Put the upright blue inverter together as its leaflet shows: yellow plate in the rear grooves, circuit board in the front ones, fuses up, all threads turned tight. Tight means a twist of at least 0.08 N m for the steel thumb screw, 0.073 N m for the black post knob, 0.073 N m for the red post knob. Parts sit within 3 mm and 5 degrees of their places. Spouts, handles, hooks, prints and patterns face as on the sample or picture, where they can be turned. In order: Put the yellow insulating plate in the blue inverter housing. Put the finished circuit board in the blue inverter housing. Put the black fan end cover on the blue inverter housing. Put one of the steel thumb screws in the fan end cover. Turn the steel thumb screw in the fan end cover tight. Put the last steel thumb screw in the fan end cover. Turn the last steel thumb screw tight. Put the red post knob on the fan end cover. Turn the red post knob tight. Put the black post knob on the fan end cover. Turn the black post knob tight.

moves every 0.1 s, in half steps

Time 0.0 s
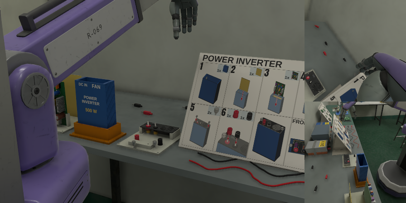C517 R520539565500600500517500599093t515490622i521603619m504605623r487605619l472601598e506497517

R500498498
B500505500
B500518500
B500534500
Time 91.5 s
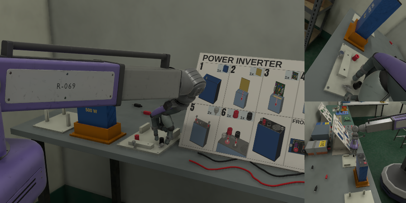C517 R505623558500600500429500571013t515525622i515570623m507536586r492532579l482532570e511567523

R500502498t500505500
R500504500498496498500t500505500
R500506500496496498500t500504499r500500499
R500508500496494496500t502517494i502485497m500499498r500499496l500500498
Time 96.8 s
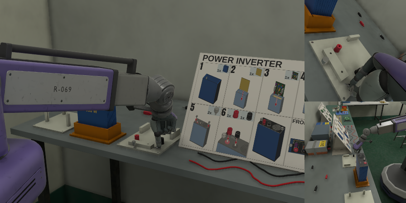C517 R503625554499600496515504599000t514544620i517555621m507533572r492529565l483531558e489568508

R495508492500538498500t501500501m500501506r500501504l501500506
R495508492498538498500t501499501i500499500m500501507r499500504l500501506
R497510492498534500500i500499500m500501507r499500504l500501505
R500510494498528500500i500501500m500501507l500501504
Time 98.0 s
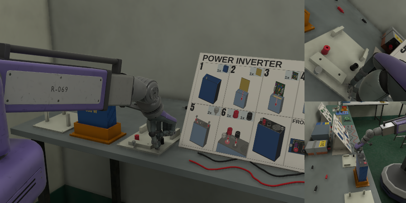C517 R502625553498600497548503588000t515540621i517556621m506535583r492531576l482531568e480567508

Rt500501500
Ri500501500
R500498500500500500500m500500502
hold
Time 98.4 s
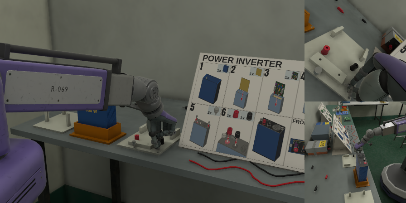C517 R502625553498600497548503588000t516540622i517557621m506535584r492531576l482531568e480567508

hold
hold
hold
Rt499498500i499503501m500501501r500500501l500501501
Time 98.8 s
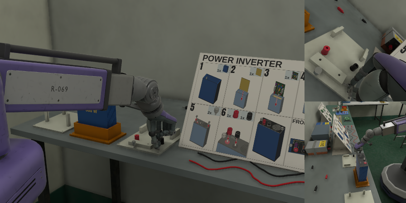C517 R502625553498600497548503588000t516540622i517557621m506535584r492531576l482531568e480567508

Rt499492500i499508501m500501502l500501502
R500500498t499488500i498510501m500501503r500500502l500501502
Rt500490500i499508501
hold
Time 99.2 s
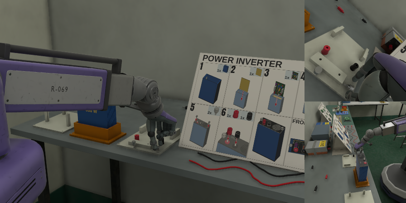C517 R502625553498600497548503588008t515528622i515567623m506536587r492531578l482532570e480567508

hold
hold
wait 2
R502504498500498504500t500503500i500496500r500500499
R502506496503498508500t500508498i501491499m500499498r500500498l501500499
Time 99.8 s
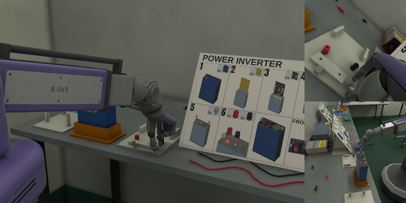C517 R502625553496600497547504588007t515529622i515566623m506536587r492531578l482532570e480568508

R504506496505496516500t500501500i500499500m500500499r500501500l500500501
R504504496510494521500m500501500
R506502498512494529500t500497501m500500501l500500501
R508502495515492533500m500500501
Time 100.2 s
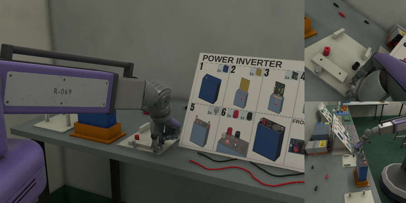C517 R503626552480598504543506590007t515529622i515566623m506536587r492532578l482532570e487569505

R508502495515492535500
R508502495515492535500
R506502498515492535500
R506504498517492537500
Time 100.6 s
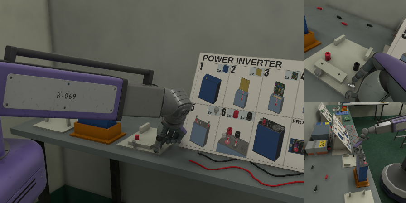C517 R503626552457589512536505593007t515529622i515566623m506536587r492532579l482532570e500574502

R506504498517492537500
R506506496515492533500
R506506498512494527500
R504506498508496523500
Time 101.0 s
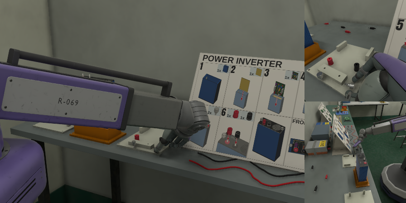C517 R504627552438576518531503595007t516529622i515566623m506536587r492532579l482532570e510581500

R502508498505498518500t499500500
R500508498503498512500i500501500
R498508498500500506500
R498508500t498500500
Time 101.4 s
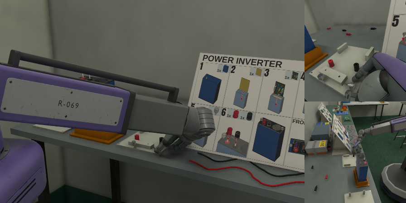C517 R504627551432571519530503595007t516529622i516566623m506536587r492532579l482532570e514585499

R498508500498500502500
Ri499501500
Rt497499500
R496508500498500498500
hold
Rt496500500
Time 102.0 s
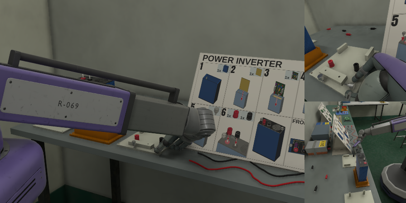C517 R504627552432570520530502595007t516529622i515566623m506536587r492532579l482532570e515585499

Ri498501500
hold
Rt496499500
R498506500
R500500500498500500500
R500498500t498503500i500497499
Rt500504500i501495499
Rt500505500i500498500
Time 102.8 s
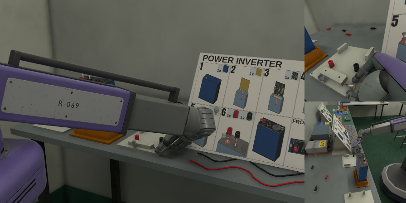C517 R504627552431570519530503595003t515531622i516563622m506536587r492532579l482532570e515585499

Rt500504500i499502500
Rt500504500i500502500
Rt500504500i500498500
Rt500504500i500499500
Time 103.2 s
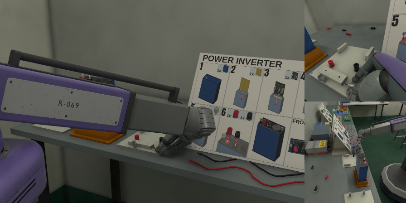C517 R504627552431570519530503595000t515536622i516564622m506536587r492532579l482532570e515585499

Rt500504500
Rt499504500i500498500
Rt500499500i501495499
Rt499502499i500498500r500499499
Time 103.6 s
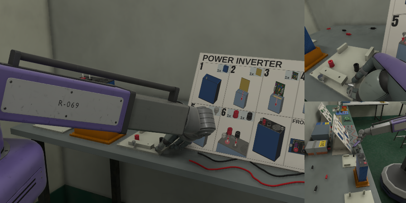C517 R504627552431570519530503595000t516538623i516563622m506536587r492532579l482532570e515585499

Rt500505498i500497500m500499497r500499496l501500498
Rt500506498m500498496l501499496
Ri500496499m500498496r500499496
Rt500505498m500498496r500499496l501499497
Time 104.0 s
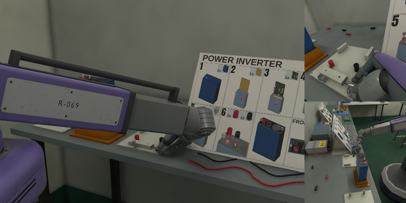C517 R504627552432570519530503595000t516538622i516562622m506535584r492531575l482531567e515585499

Rm500499496r500499496l501500497
Rm500499496r500499496
hold
R500496500
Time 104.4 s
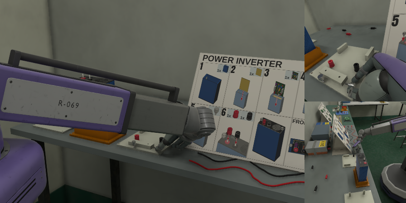C517 R504627552432570519530503595000t516539622i516563622m506534580r492530571l482531564e515585499

R500492500
R500488500
R500486498
R500486498
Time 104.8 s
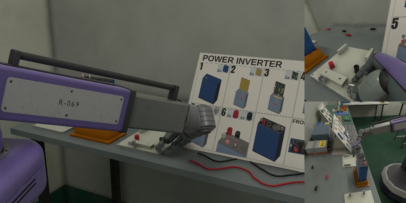C517 R504625552432570519530503595000t515539622i516563622m506534580r492530571l482531564e515583499

R500490498
R500494500
hold
hold
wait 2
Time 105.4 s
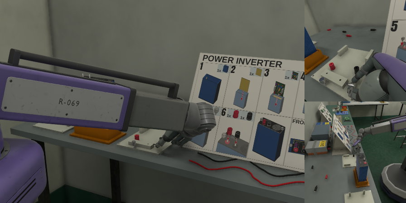C517 R504624552432570519530503595000t515539622i516563622m506534580r492530571l482531564e515582499

R498488500
R498474500
R494454502500500496500
R491438507497500490500
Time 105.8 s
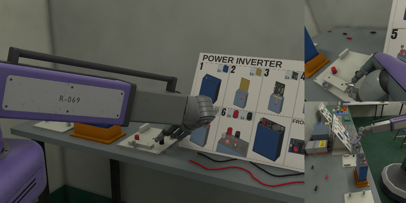C517 R503618552433572519530503595000t515539622i516563622m506534580r492530571l482531564e514578499

R479424518494498478500
R468418529492498471500
R460414533491498465500
R459414533491498461500
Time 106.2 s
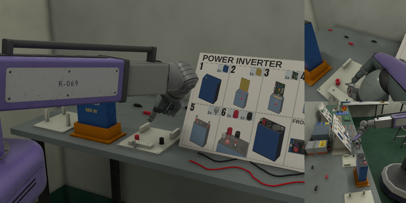C517 R498602558449585513529503596000t515539622i516563622m506534580r492530571l482531564e503559504

R459414533491498461500
R457414536491498461500
R459414535491496463500
R459418535491496463500
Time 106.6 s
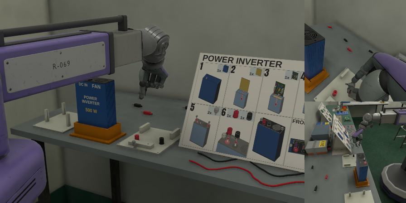C517 R491585564474596506528501596000t515539622i516563622m506534580r492530571l482531564e487540512

R459420533491498463500
R459426533491498461500
R456438532491498461500
R456454530489500463500
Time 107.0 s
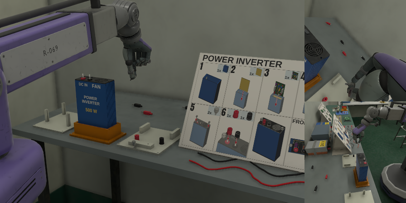C517 R483572571502600499527501596000t515539622i516563622m506534580r492530571l482531564e470525520

R456472526487502463500
R456486526487502463500
R454494524487502463500
R456496524485502463500
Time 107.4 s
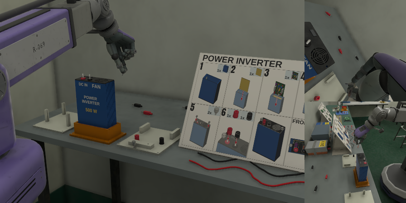C517 R475569576527596489529502596000t515539622i516563622m506534580r492530571l482531564e452522529

R454496524485502461500t501504499m500500499
R456496524485504463500
R456496522485504463500
R458498521487502463500
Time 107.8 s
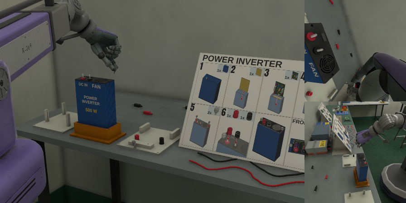C517 R466568581550584479532504594000t516539622i516563622m506534579r492530571l482531564e435524538

R461502519487502467500
R467506517490502473500
R477514512492502479500
R487520507495500486500
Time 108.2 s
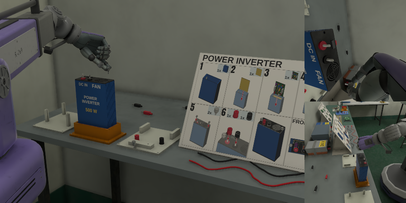C517 R461569584564572473534504594000t516539622i516563622m506534579r492530571l482531564e422530545

R494524500
R500522498
R502518498
R502512498
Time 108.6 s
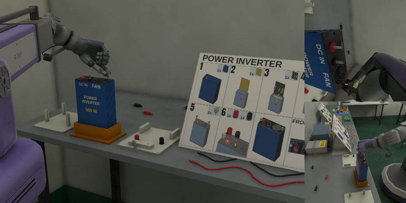C517 R460574584565571473534505594000t516539622i516563622m506534579r492530571l482531564e420535546

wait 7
R502498498
hold
hold
R504498494506500498500
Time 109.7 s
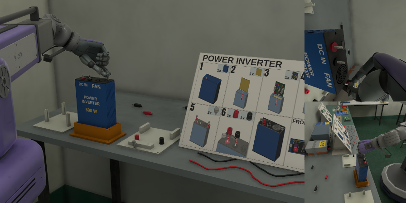C517 R460574584565571473534505594000t516539622i516563622m506534579r492530571l482531564e420535545

R503500492512500495500
R502500494512500497500
R502502496
hold
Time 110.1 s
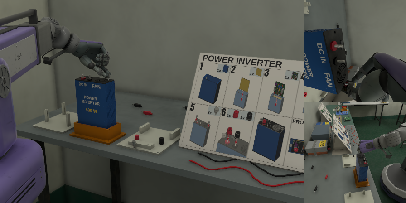C517 R461575583566571477534498594000t516539622i516563622m506534579r492530571l482531564e420537542

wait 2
R500498498
hold
R500498500
R500500500
R500502498
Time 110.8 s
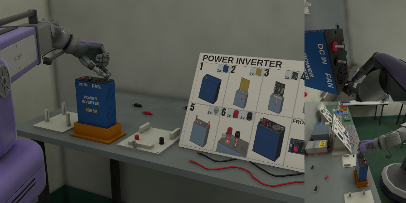C517 R461575584566571477534498594000t516539622i516563622m506534579r492530571l482531564e420537543

R500502498
R502502498
R502502498
R502504498
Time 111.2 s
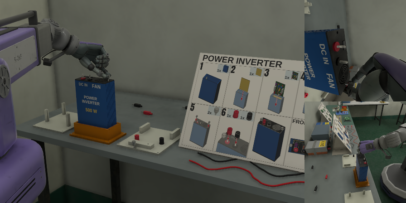C517 R461576583566571477534498594000t516539622i516563622m506534579r492530571l482531564e420538543

hold
hold
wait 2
R502500498
hold
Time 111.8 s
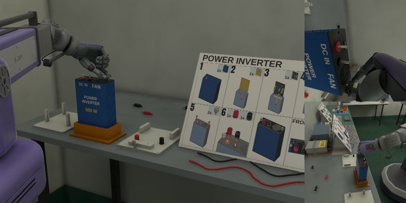C517 R461576583566571477534498594000t516539622i516563622m506534579r492530571l482531564e420538543

R502502498
R502502498
R502502498
hold
hold
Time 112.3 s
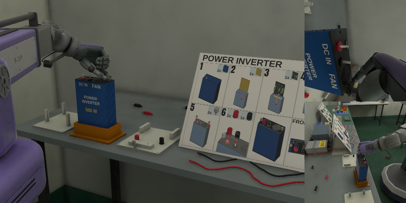C517 R461577583566571477534498594000t516539622i516563622m506534579r492530571l482531564e420539543

Rt500502500i500498500
Rt501500500i500499500r500500501
Rt500499500i500501500r500500499
Rr500500499
Rt500499500i500501500r500500499
Rt500498500i500502500
Rt500495500i500505500m500500501r500500501
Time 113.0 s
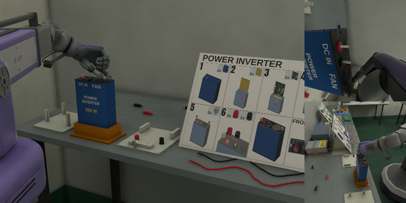C517 R461577583566571477534498594000t515537622i516565623m506534579r492530571l483531564e420539543

Rt500490500i500508500m500501504r500501503l500500502
Rt500490500m500501505
Rm500501505r499501503l499501504
Rm500501503r499501503l500501502
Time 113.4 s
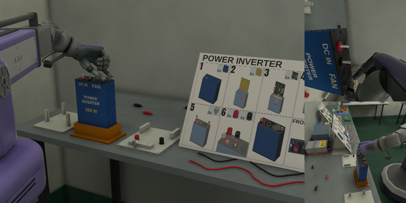C517 R461577583566571477534498594012t515527622i516572623m506535584r492531574l482531566e420539543

Ri499500500m500501503l500501502
Ri500499500r500500502l500501502
Ri500498500
Rr500500501l500500503
hold
Rl500500501
Rl500500501
R502492498500500502500
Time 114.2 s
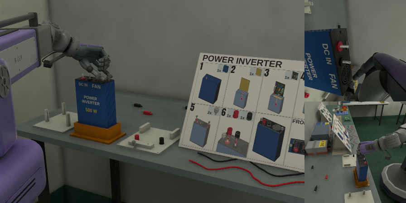C517 R461577583566571477534498594012t515526622i516571623m506536587r491531578l482532570e420539543

R502488498503500508500
R504488498506498520500
R508492495508496529500
R510494495511496535500l501500500
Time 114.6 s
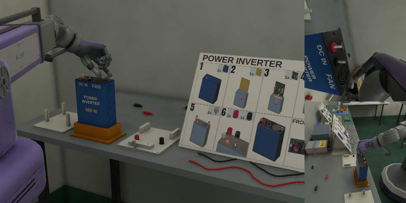C517 R461576583558579480533499594012t515526622i516571623m506536587r491531578l481532570e424535541

R508494497511496535500
R508494497511496535500
R510494497511496537500
R510494495513496537500
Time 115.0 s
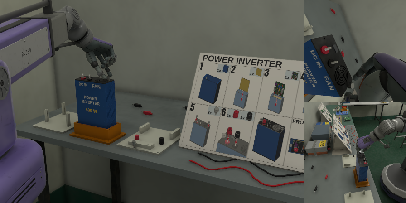C517 R461576583537592488531500595012t515526622i516571623m506536587r491531578l482532570e434530537

R510496495511498537500
R510496495511498537500
R510496497511496535500
R508498497511496531500
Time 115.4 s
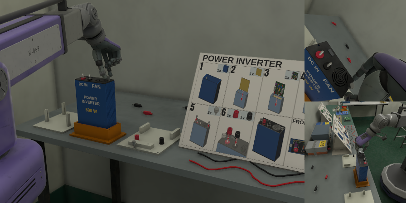C517 R462575583513599496528500596012t515526622i516571623m506536587r491531578l482532570e446527533

R508502497508498525500
R506508498505498518500
R502510498
hold
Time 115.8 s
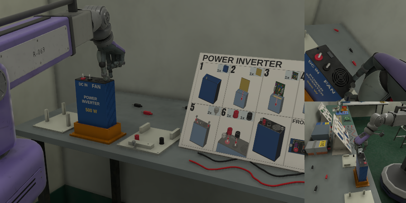C517 R463577583500600500527500596012t515526622i516571623m506536587r491531578l482532570e452529532

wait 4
R500500498
hold
hold
hold
Rt500504500i500501500
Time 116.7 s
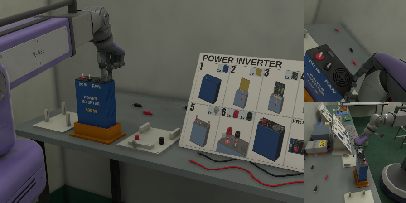C517 R462577583500600500527500596012t515526622i516571623m506536587r491531578l482532570e452529532

Rt500505500i500499500
Rt500505500
Rt500505500
Rt499504500
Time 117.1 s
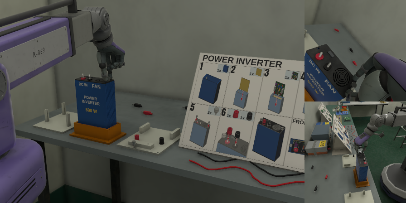C517 R462577583500600500527500596006t516531622i516570623m506536587r491531578l482532570e452529532

Rt499504500i499499500
Rt500504500
Rt500504500i500499500
Rt500504500i500498500
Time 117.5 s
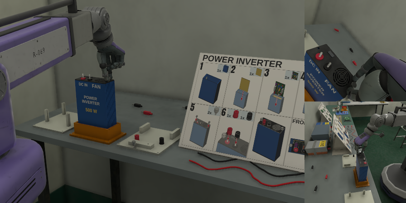C517 R462577583500600500527500596001t515536622i515569623m506536587r491531578l482532570e452529532

Rt500499500
Ri500498500
Ri500498500
Ri500498500
Ri500497500
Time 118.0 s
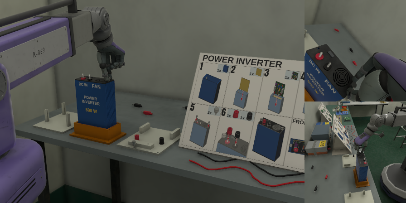C517 R462577583500600500527500596001t515535622i515566623m506536587r491531578l482532570e452529532

Ri500496500
Ri501495499
Ri501495499
hold
Rt501503498i500499500m500500499r500500499
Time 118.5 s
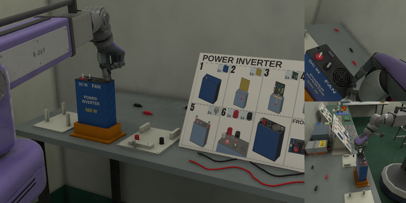C517 R462577583500600500527500596000t515535622i516561622m506536587r491531578l482532570e452529532

Rt501508497i500495499m500499497r500499496l501500498
Rt501511496i501491498m500498496l502499496
R500498498i502490498m500498496r500499496
Rt501511496i502489497m500498496r500499496l502499496
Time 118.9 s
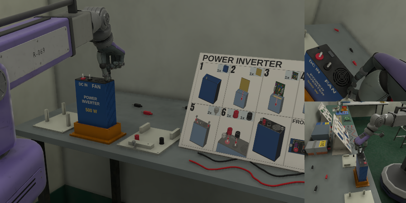C517 R462577583500600500527500596000t515537621i516560622m506534582r492530575l483531566e452529531

Rt501512496i502489497m500498496r500499496l501499496
Rm500499496r500499496l501499496
Rm500499496r500499496l501499496
Rm500499496r500499496l501500497
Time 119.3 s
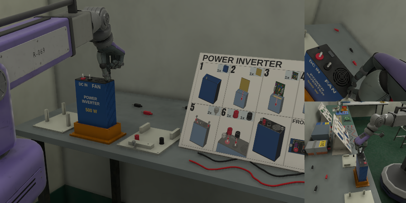C517 R462577583500600500527500596000t515538621i517560622m506533578r492529570l484530561e452529531

Rm500499496r500499496
Rm500499496r500499496l500501498
hold
Rt502511496m500500497r500500496l500501499
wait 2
Rt501506497i501494498m500500503r500500503l500500502
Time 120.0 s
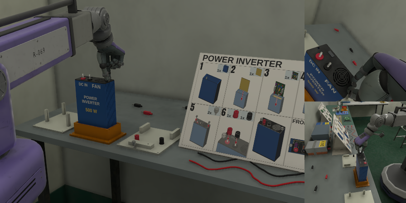C517 R462577583500600500527500596000t515538621i517560622m507532572r492528565l483531557e452529531

Rt499496500i500504500m500501505r500500504l500500503
Rt498496500i501504500m500501505r500501505l500500504
Rt495498500i505502500m500501504r500501504l500500503
Rt491502500i509499500m500501503r500501503l500500503
